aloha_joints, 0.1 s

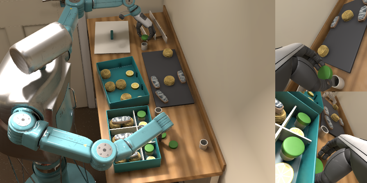R joints 83 9 -81 60 97 -58 -42, 559 42 21, 0 0 -100, 9 100 0, 52, tips 15 13 125, 21 80 125, 4 80 125. L joints 100 98 -96 75 116 -57 -44, 404 641 95, 0 0 -100, -98 22 0, 35, tips 15 -22 124, 21 -72 125, 4 -72 125. Torso joints 276. Base. Camera 603 -1042 1386, -10 69 -71, 99 14 0
[1.745, 1.706, -1.672, 1.302, 2.023, -0.991, -0.771, 0.37, 0.015, -0.022, 0.124, 0.021, -0.072, 0.125, 0.004, -0.072, 0.125, 1.443, 0.157, -1.408, 1.050, 1.688, -1.017, -0.730, 0.54, 0.015, 0.013, 0.125, 0.021, 0.080, 0.125, 0.004, 0.080, 0.125, 0.276, 0.000, 0.000, 0.000]

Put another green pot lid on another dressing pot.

[1.745, 1.706, -1.672, 1.301, 2.024, -0.992, -0.771, 0.21, 0.015, -0.028, 0.123, 0.021, -0.069, 0.125, 0.004, -0.071, 0.125, 1.429, 0.152, -1.408, 1.039, 1.683, -1.008, -0.743, 0.54, 0.015, 0.013, 0.125, 0.021, 0.080, 0.125, 0.004, 0.080, 0.125, 0.276, 0.000, 0.000, 0.000]
